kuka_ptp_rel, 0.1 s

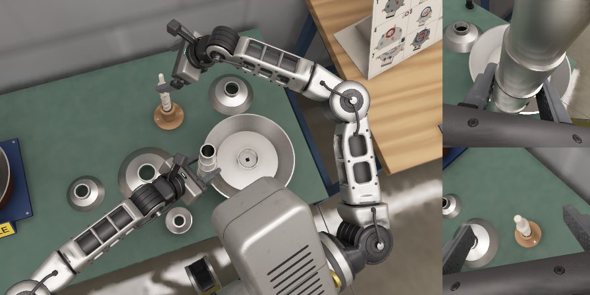R joints 110 21 -101 64 -66 55 -8, 633 -37 1057, 43 48 -77, 75 -66 0, 110. L joints 104 46 -105 126 -83 24 -1, 381 -21 984, 17 -82 -54, -98 -21 1, 48. Torso joints 338. Base. Camera 167 120 1937, 24 -19 -95, -48 -87 5

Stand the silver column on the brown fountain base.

L: PTP_REL {A1 -0.56, A2 -4.88, A3 0.34, A4 -1.78, A5 -7.20, A6 -0.29, A7 8.56}
L: GRIP(37.5)
